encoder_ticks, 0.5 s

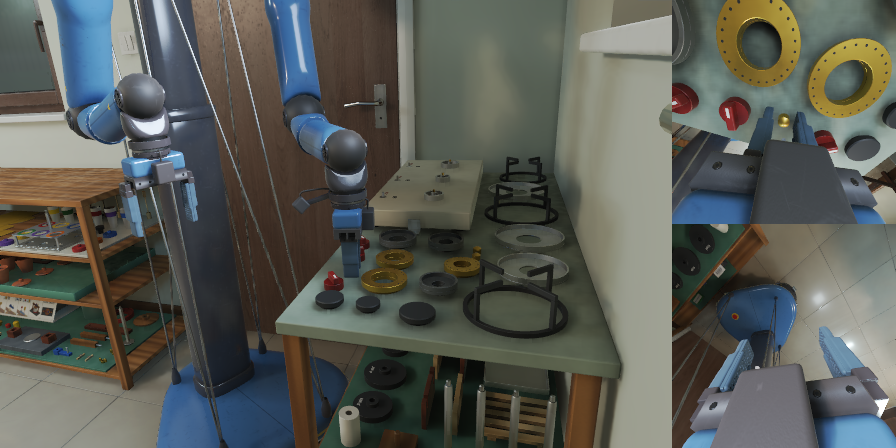R joints 2 -36 141 0 -105 -2, 215 -220 129, 0 0 -100, 0 -100 0, 94. L joints -27 8 82 0 -91 67, 442 30 12, 0 0 -100, 64 -77 0, 30. Torso joints 738. Base. Camera 1044 -543 384, -70 63 -32, 68 73 -7
2068,1643,3649,2048,852,2028,94,1740,2142,2986,2048,1017,2806,30,738,0,0,2048

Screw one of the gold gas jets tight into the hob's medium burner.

2068,1643,3649,2048,852,2028,94,1740,2142,2986,2048,1017,2806,0,738,0,0,2048
